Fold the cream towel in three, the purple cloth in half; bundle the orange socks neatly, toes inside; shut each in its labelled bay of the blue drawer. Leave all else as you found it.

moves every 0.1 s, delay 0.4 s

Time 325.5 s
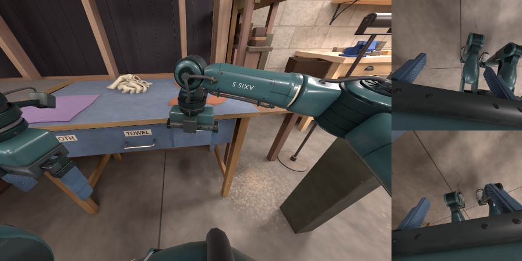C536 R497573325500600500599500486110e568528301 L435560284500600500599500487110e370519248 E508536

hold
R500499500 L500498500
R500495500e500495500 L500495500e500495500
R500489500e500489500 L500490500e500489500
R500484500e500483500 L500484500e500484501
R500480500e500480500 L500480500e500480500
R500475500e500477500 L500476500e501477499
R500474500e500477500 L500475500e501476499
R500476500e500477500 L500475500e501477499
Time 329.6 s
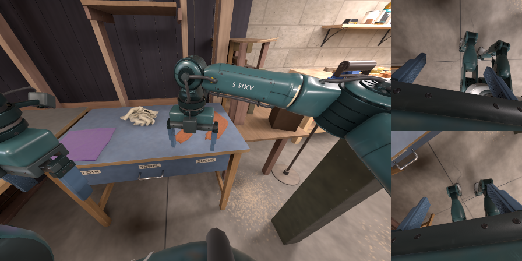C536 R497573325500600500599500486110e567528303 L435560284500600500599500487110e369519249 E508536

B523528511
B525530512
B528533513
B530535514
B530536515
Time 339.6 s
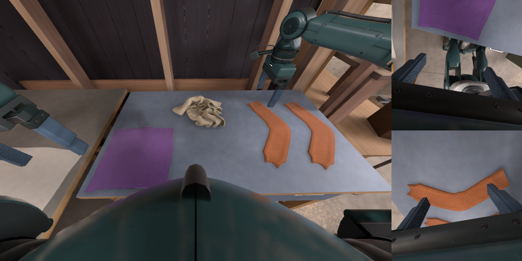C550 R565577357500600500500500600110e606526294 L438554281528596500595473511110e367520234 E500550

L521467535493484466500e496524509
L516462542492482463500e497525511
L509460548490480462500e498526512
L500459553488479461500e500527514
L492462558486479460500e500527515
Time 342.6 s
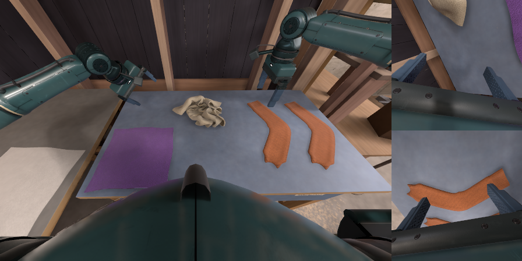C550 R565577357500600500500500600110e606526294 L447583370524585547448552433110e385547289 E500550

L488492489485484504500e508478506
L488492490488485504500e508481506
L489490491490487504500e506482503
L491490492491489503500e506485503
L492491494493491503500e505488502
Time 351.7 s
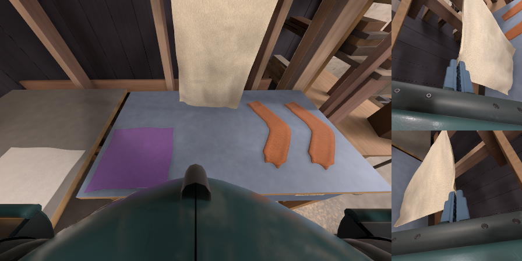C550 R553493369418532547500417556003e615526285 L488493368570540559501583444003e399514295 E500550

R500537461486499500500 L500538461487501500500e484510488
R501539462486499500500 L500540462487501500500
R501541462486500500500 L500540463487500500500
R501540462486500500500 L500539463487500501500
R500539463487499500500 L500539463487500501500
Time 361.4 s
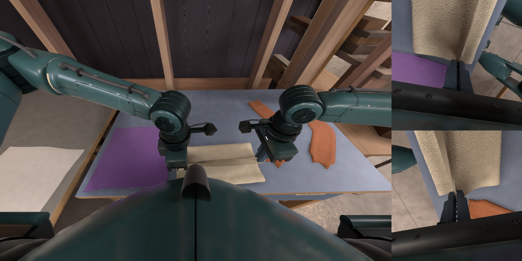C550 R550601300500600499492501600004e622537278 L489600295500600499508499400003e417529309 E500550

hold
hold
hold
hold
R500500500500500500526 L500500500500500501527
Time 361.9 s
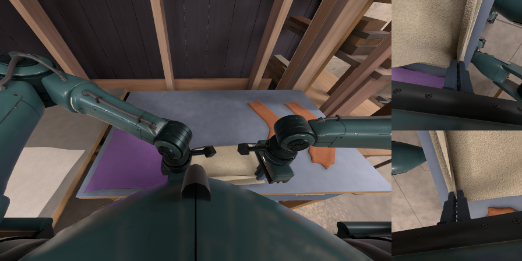C550 R551611291501600495494505600004e623541277 L489611287501600495506495400003e419536310 E500550

hold
hold
hold
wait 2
R500499497498500500500 L500500497
R501497487492500500500 L501497487
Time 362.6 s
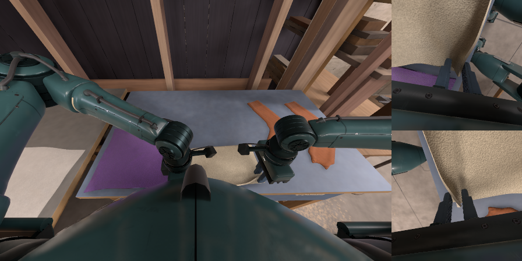C550 R551611291501600495494505600024e623541277 L489611287500600495506495400026e419536310 E500550

R500492479487501499505 L500492479500500500505
R496479484490501499500 L496479485
R487470497495500500500 L488470498500500499500e481478493
R471477512500500500500 L473476513500500497500
R457488523503501500500e462491545 L460487524500501496500
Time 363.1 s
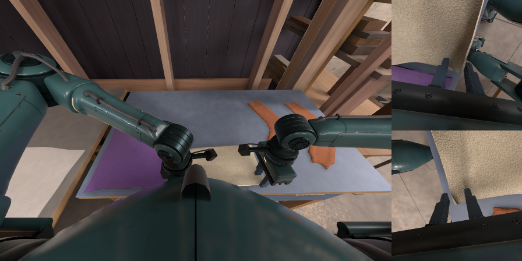C550 R551609286501599485494515599031e623541277 L489609282500600495506495400030e421536311 E500550

R450493527504501500500e453492547 L454493529500501496500
R449495526504500500500e451494542 L454494528501501497500
R448497522504500500500e449496537 L453496525501501497500
R447500517504501501500e449499530 L451499519501500496500
R444502510505501501500e446501526 L449502510501500496500
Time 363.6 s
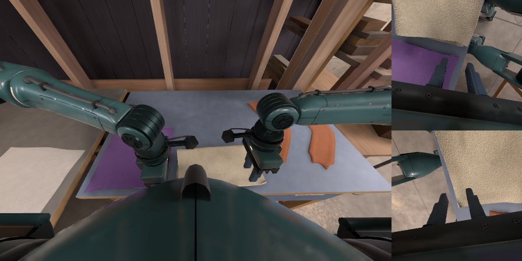C550 R537599291501599483495517598035e613536289 L476599288505600496505495400035e404529303 E500550

R444504502505501501500e443500521 L449504502501501496500
R445508494505501501500 L450507493501501496500e470515432
R447510487504501500500 L452510486501501496500e477513428
R449511482504500500500 L454511481501501496500e485513426
R449514478504500501500 L454513477501500496500e493516423
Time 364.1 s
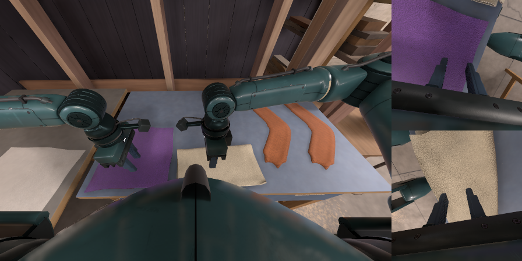C550 R505598300501600491496509600035e579534310 L446598298513599498504497400035e371534268 E500550

R450513478504501501500 L454513475501500497500
R455511480504501501500 L458512478501501497500
R473507487 L475507487
hold
R501500501 L500500500
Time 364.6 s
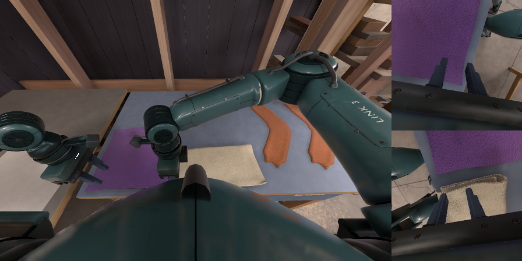C550 R477606290501600498498502600035e547538313 L421605288521598500503499400035e365543228 E500550

hold
L500500500
R499503499500500500497 L500503500500500500497
R497515495500501500500 L500515498500501500500
R495526491500502500500 L499526496500502500500
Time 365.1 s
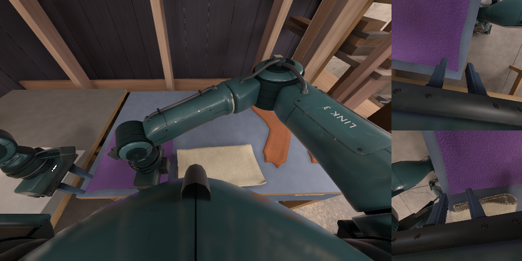C550 R470607287500600500498500600035e539539312 L414607284522598500502500400035e367544218 E500550

R496526493 L499526497500502500500
R499519498500501500468 L500519499500501500468
R500510502 L500510503
R500508504 L500506504
R500507506 L500506505
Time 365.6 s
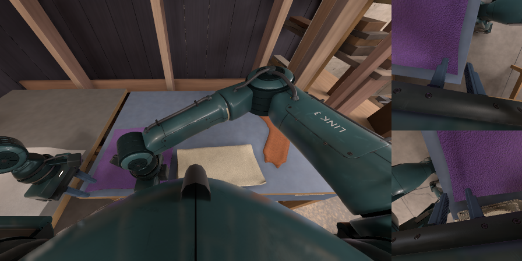C550 R468616284500600500500500600032e536544311 L414616283522598500500500400032e366543220 E500550

R501508506 L499506506
hold
hold
hold
R501489499497500499500 L498487498497500500500
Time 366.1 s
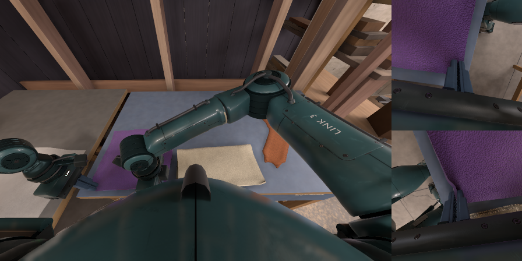C550 R468617287500600500501500600003e536545312 L413617286522598500500500400002e365542224 E500550

R501470494494500499500 L498468493494501500500e501505489
R500456490493500500500 L499456489493502500500
R500452489493500500500 L499452488493502500500
R500453489493500500500 L498453489493502500500
R499454489493500500500 L498455489493502501500
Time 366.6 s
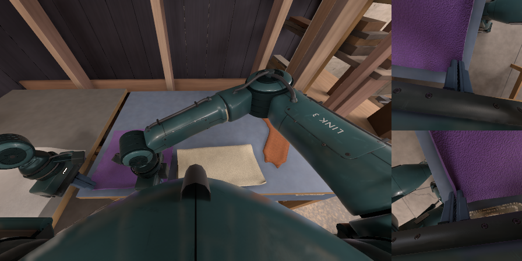C550 R468613285500600497501503600003e538544311 L413613285522598497499497400001e366542223 E500550

R499454489493500500500 L498455489493501501500
R500461491493500500500 L498461490493501500500
R501493497e501498500 L499492497495501500500
R501526506e502510501 L500525506
R501538517502500499500 L500537517502500502500
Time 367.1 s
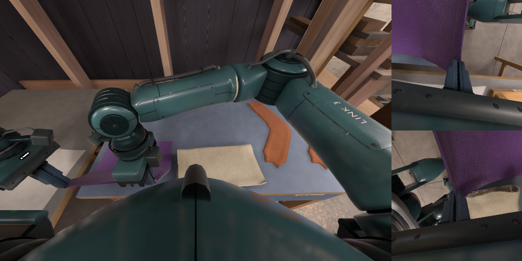C550 R468585279500599483500517599003e540534312 L413586279521596484496484401001e366543222 E500550

R501534526504500499500 L500532526505500505500
R501525535508500500500 L500523534508499509500
R501518542510500500500 L499517541511499511500
R501514544511500500500 L499513545512499512500
R501513542511500500500 L499511543512498511500
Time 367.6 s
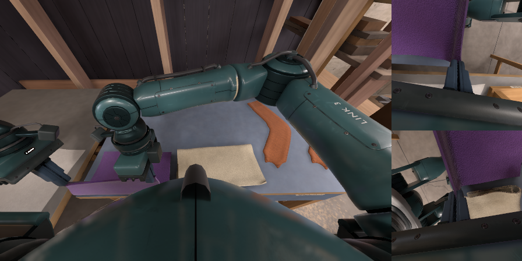C550 R468593284500599483500517599003e541538312 L413594284518597482496483402001e365541229 E500550

R501507527508500500500 L500506527508499507500
hold
R500500501
hold
R500502502 L499502502
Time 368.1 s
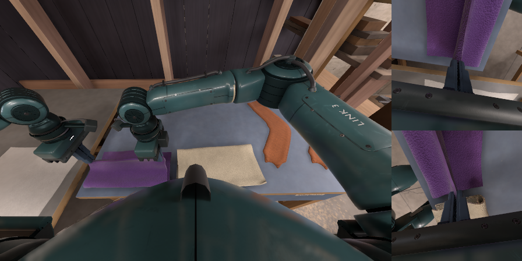C550 R468601304500600499501501600003e543538312 L413601304501600499499499400001e365539246 E500550

R500512509501501500500 L500513512501501500500
R500523517503503500500e498508500 L500525522503502500500e503498520
R500529522504503499500e497510499 L500531527504503500500e503499524
R500527521504502500500e496511499 L500528526504503500500e504501523
R500517512502502500500e497508499 L500517516e502502514
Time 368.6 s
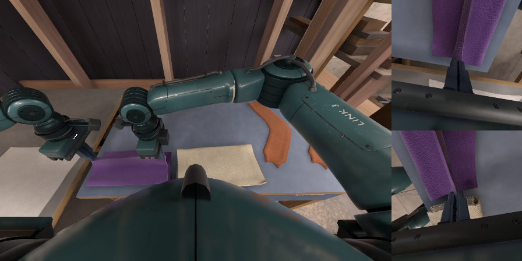C550 R468603306500600501501499600003e543539313 L413603306501600501499501400001e365540248 E500550

R500506504
hold
L500500500
R500501500500500500527 L500500501500500500528
hold
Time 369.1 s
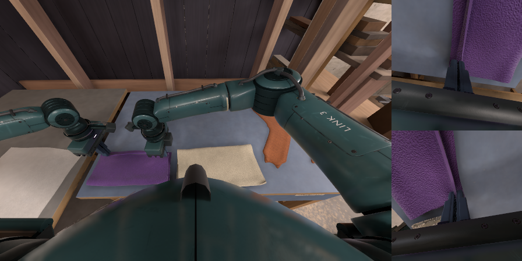C550 R468614314501600505505495600003e542544312 L413614316501600505495505400001e367540256 E500550

hold
hold
hold
hold
R500499503 L500500502
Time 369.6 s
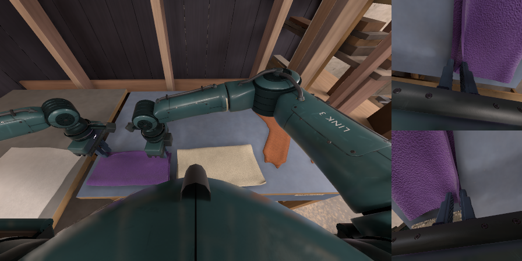C550 R468614314501600505505495600023e541544312 L413614316501600505495505400023e367540257 E500550

R501496514 L501497513
R502491524500500500512 L502492524500500500512
R507478523500502500500 L504478522500499500500
R515467516500504500500 L507466514500497501500
R531468514500510500500 L516467511500492501500
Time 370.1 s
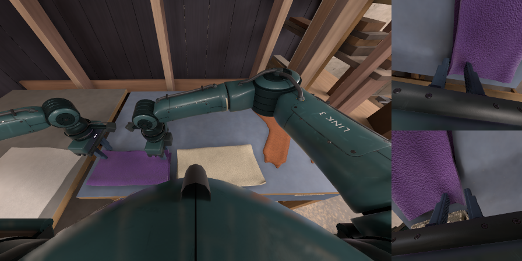C550 R468613317501600505505495600030e542544312 L413614319501600505495505400029e368540259 E500550

R545476517499515501500e544483503 L523476513499488500500e511489524
R553480521499518501500 L527480515499486500500e513488527
R555480521499519500500 L528480514499486500500e515488527
R555480520499518500500 L528480514499486500500
R554481520499518500500 L527480515499487500500
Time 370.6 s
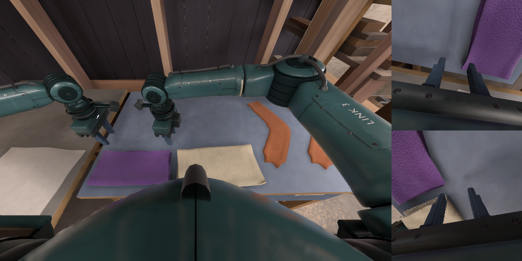C550 R481599327500600505519495598042e555536314 L420600327500600504506504400041e371536268 E500550

R554481520499518500500e542489488 L528481515500487500500
R554481521499518500500 L528481514500486500500
R554481521499518500500 L528480514500486499500
R555481521499518500500 L528481515499486499500
R554480521499518500500 L528481515499487500500
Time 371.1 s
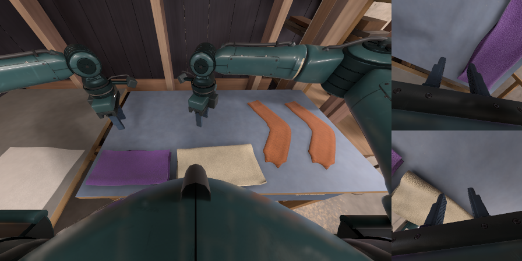C550 R510588339501600503551497586042e580530309 L435588335499600503532503405041e381529283 E500550

R553481520499518500500e525492484 L527481514499487500500
R554481521500518500500e521491485 L527480515500486500500
R551482520500517500500 L526481514500487500500
R531489512499511500500 L517489508500492500500
R510496503
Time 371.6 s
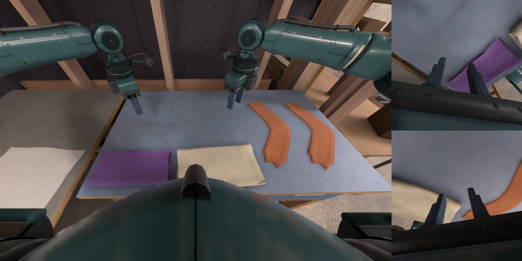C550 R540578350500600501577499564042e597527301 L450578343500600500555500416041e393524294 E500550

L499500500
R499500500
hold
B500498500
B500494500
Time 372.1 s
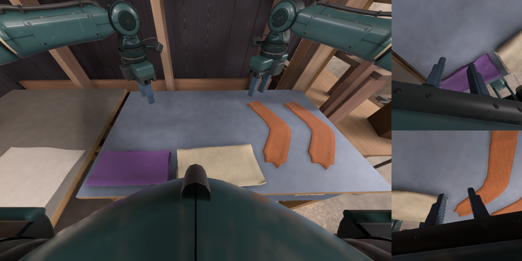C550 R554572355500600500587500550042e602525298 L458573347500600500565500424041e400521299 E500550

B499490500
B499487500
B499483500
B500480500
B499476501
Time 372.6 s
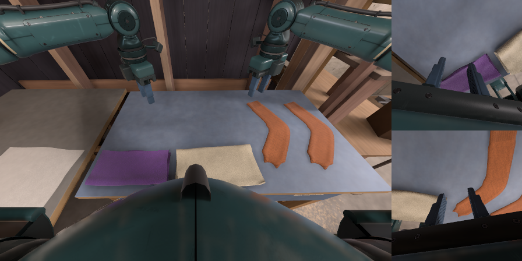C550 R554573355500600500587500550042e602525298 L458573347500600500565500424041e400521299 E500550

B499473501
B499471500
B499468500
B499466500
B498464501
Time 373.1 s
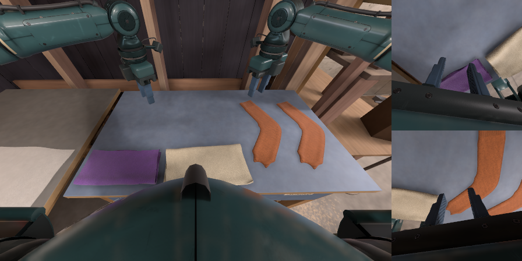C550 R554573355500600500586500550042e600525298 L458573347500600500565500424041e398521299 E500550

B498463501
B499462500
B499462500
B498462500
B498462501
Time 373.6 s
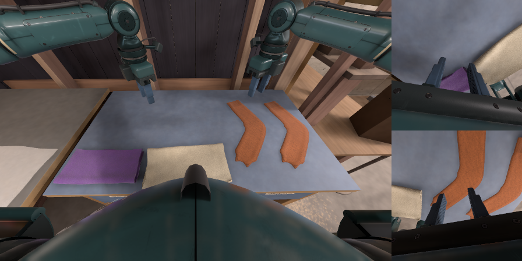C550 R554573355500600500586500550042e602525298 L458573347500600500565500424041e400521299 E500550

B499462501
B499463500
B499465500
B499467500
B499469501
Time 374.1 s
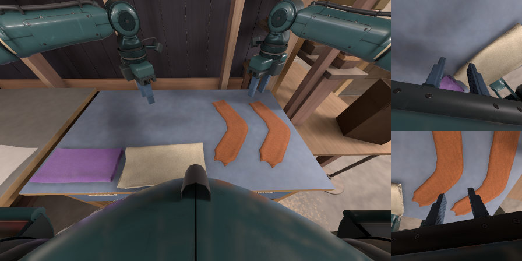C550 R554573355500600500586500550042e602525298 L458572347500600500565500424041e400521299 E500550

B498471501
B499474500
B499477500
B499481500
B499484500
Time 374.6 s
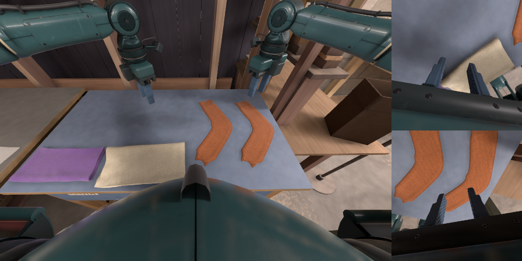C550 R554573355500600500586500550042e602525298 L458573347500600500565500424041e400521299 E500550

B500488500
B500492500
B500496500
hold
hold
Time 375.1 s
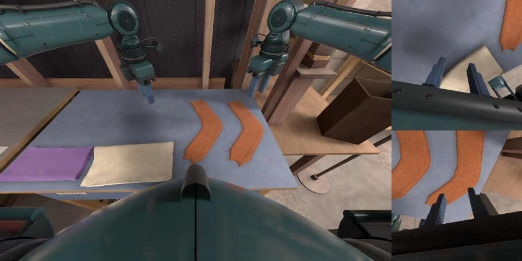C550 R554573355500600500586500550042e601525298 L458572347500600500565500424041e399521299 E500550

hold
hold
R498510509503502501504 L522510494500498500504
R495519518506503503500 L543520489500496500500
R495524521508504504500 L552524487500495500500
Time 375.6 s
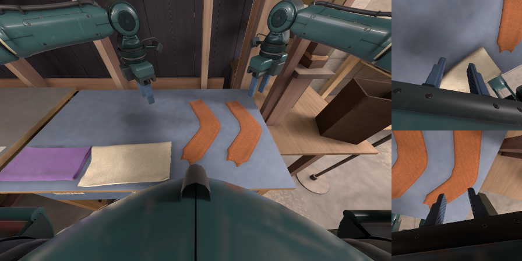C550 R554573355500600500586500550042e602525298 L458573347500600500565500424041e400521299 E500550

R494523521508505503500 L551523487500495500500e535504518
R493522520508504503500 L551523486500495500500e536504516
R494522521508504503500 L551523487501495500500e539506515
R495523522508504503500 L552524487501495500500e542510514
R494523521508504504500 L551523487500495500500e543511511
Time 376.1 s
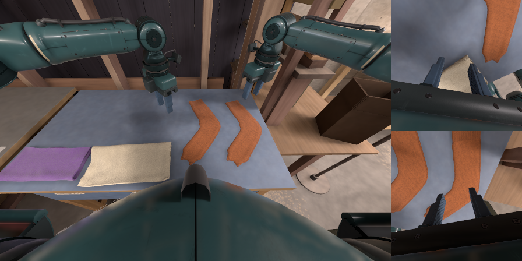C550 R552582364496599510589499545046e601530299 L478582341500600500570500429045e412523306 E500550

R494523520508504504500 L550523487500495499500e543511508
R494522521508504503500 L551523487500495499500
R494521521508504503500 L551523487500495500500
R493523521508504503500 L552524487500495500500
R494523521508505503500 L551524487501495500500
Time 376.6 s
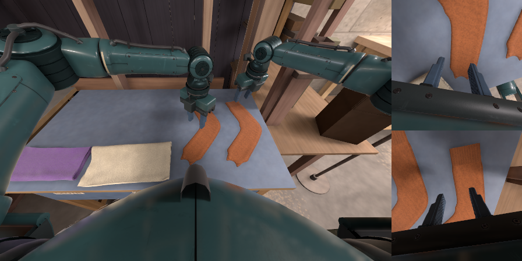C550 R549593374491597523592499538046e599535301 L504593335500600500576500435045e430527312 E500550

R494520519508504503500 L547521487501495499500e546515492
R497512512505502502500 L529513492e528508494
Re498501501 Le510501497
L500500501
L499499501500500500500
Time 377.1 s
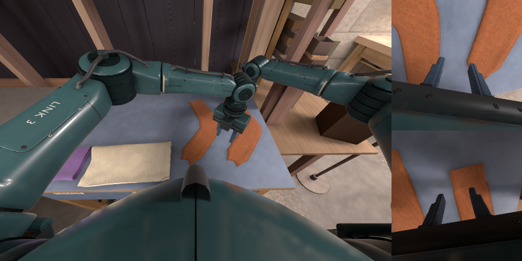C550 R545606387488591539595499530046e594545304 L534607327499600500582500443045e462537311 E500550

hold
R499502499 L500502500
R496514499 L501514499
R493526498 L501526499
R495528498 L501527500
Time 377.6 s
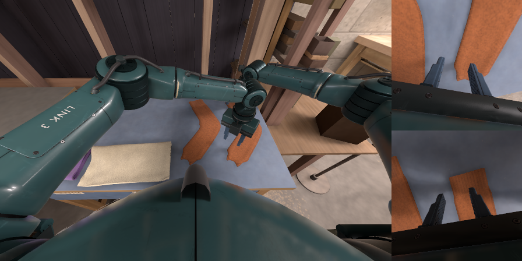C550 R545607388488591540596500529046e593545304 L536608326500600500583500444045e464537311 E500550

R498521499500500500460 L501520499500500500460
R502510500500500500460 L503511498500500500460
R505511501499500501460 L504510497500500501460
R507511501498500501467 L503510497500500502466
R506511501 L503510498
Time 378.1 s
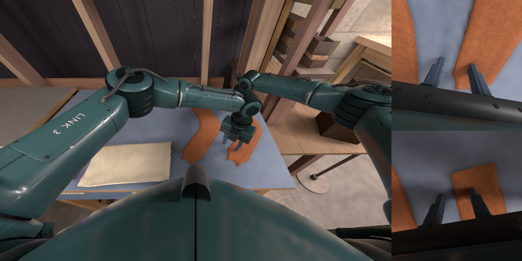C550 R543615388488590541596499529043e592549305 L537617327500600500583500444043e466543311 E500550

R506511501 L502510498
R506511500 L502510498
R505511500
hold
hold
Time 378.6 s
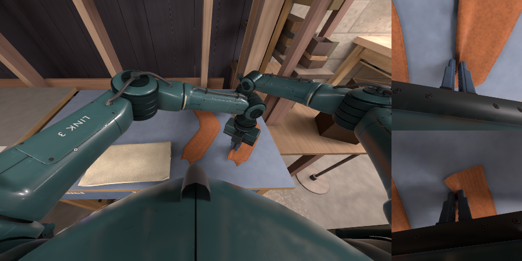C550 R546615389488590542596499529003e593550305 L541617324501600500583499444002e469544310 E500550

hold
R492499500499500499500e495494503 L489497500499500500500
R480487501e489488507 L476485501
R467480502500498498500 L467478503499499499500
R463481501501498498500 L465480502498499498500
R461489501501498498500 L464489502498499498500e459487506
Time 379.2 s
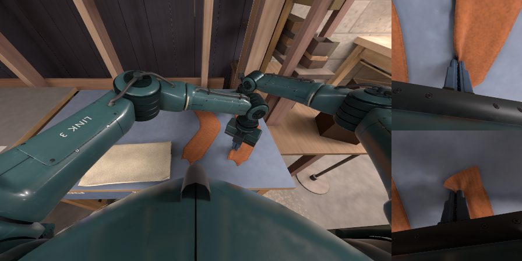C550 R547615389487590542596500529003e593550305 L541617324500600501583500444002e470544309 E500550

R459496502501497497500 L462496503498499498500
R458499502501497497500 L462500502498499498500
R460502501501498498500 L462503503498499498500
R462505501e468501506 L463505503
R463507502 L464507502
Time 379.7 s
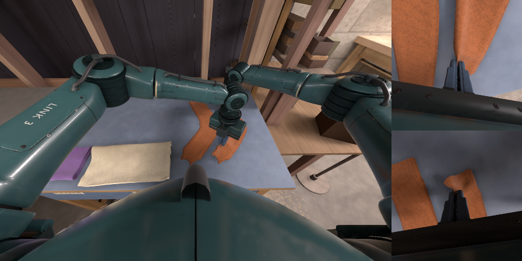C550 R528608389489591541595496532003e579545310 L522609325504600498584496445002e446536314 E500550

R464507502 L464508502e470500495
R466508501 L466508502e472498494
R479505500 L479505502
R493502500
hold
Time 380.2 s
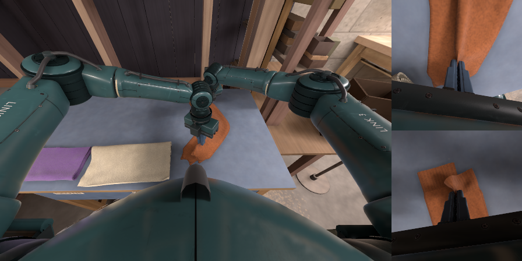C550 R507610390491591541594494534003e561547313 L502611326506600496584493446002e426537312 E500550

hold
hold
hold
hold
R500500500500500500524 L500500500500500500524
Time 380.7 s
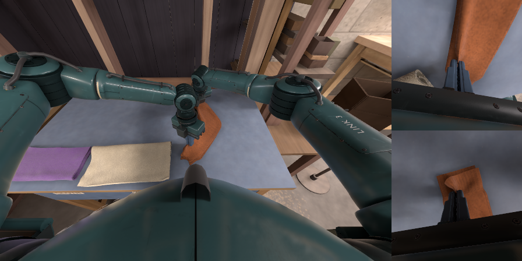C550 R499612390491590542594494534003e555548313 L495613327506600496584493446002e422536311 E500550

hold
hold
hold
hold
hold
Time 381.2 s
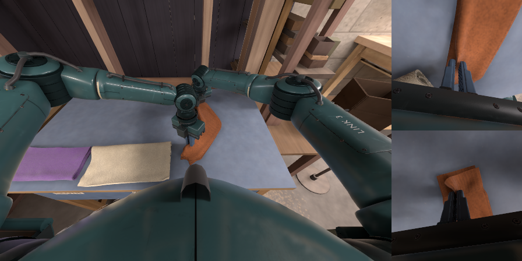C550 R499612390491590542594494534008e555548313 L495613327506600496584493446013e422536311 E500550

R494497498 L494498504
R482492493 L483493510
R478483485499498499540 L478483512500501500516
R487471476497495498540 L481471507500503500500
R498470464495492497540e523476501 L481468503500508500500
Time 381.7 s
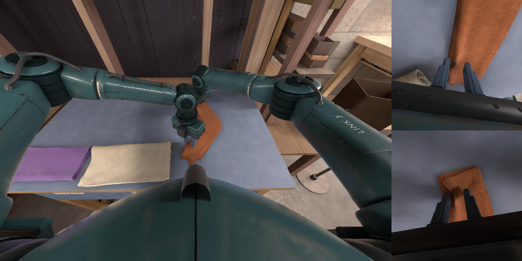C550 R498612389491590542594494534027e555548313 L494613327506600496584493446026e421536311 E500550

R501479449493488495538e527479501 L476474502500514500500
R500489440491485494500e525485499 L471480502501517501500e487495493
R500494438490485494500e520490498 L469483502501518501500e477493487
R501497437489485494500e515492498 L468483502501518500500e475490484
R501503436489485494500e512495498 L467483502501518500500
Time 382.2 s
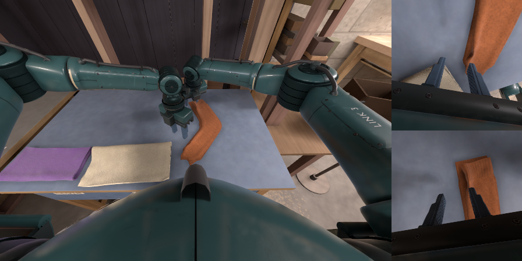C550 R493601376490593536590492543050e558542314 L483601331505600496579494439042e412532308 E500550

R501507437490485494500 L468483502500518501500
R501511438490485494500 L469483502501518501500
R500514437490484494500 L468483502501518501500
R500515438490484494500 L468483502501518501500
R501513452492488495500e493504501 L468482503500518501500e489499489
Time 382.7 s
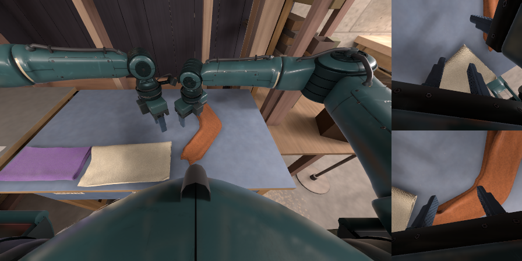C550 R493599340494598516571493570074e569535313 L465590332503600497552496414042e397526298 E500550

R501507477 L468482502500518501500e483496482
R500501495498499499500 L467484502501518500500e483495480
L468483502501518500500
L475486502501514501500
L488494501500507501500
